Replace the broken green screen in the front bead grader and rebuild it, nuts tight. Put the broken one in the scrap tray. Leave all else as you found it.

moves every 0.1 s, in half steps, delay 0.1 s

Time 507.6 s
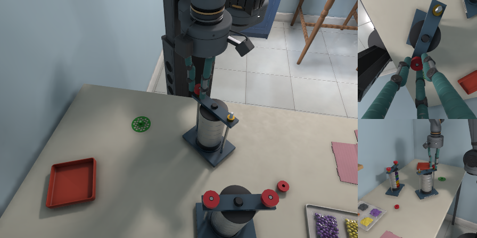C554 R514608354500600500551500414029e537505400

R498498501502390499500
R498498501502388499500
R497498499502390499500
R497498499503390501500
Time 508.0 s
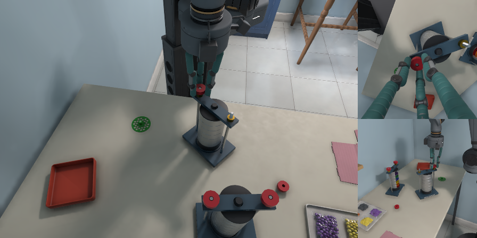C554 R514608354500600499596500470029e535504401

R497498499503388501500
R497498499503388501500
R497498499503390501500e476500505
R497498499503390501500
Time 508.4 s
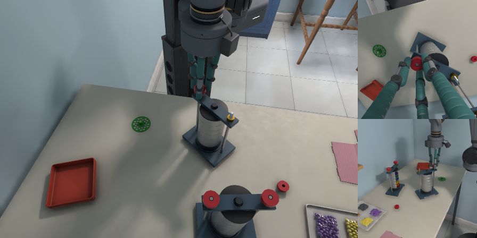C554 R514608354500600500586500551029e531504402

R497498499502388499500
R497500499502390499500
R499500498503390501500
R499498496503390501500
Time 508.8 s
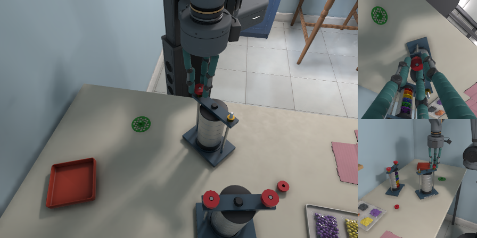C554 R514608354500600500520500598029e526504403

R499498496502388499500
R499500498502388499500
R499500498502392499500
R499498498502406499500
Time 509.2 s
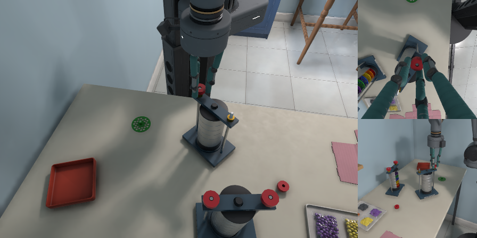C554 R514608354500600500442500581029e522504404

R499498498500422500500
R499498498500454500500
R499500498500486500512
hold
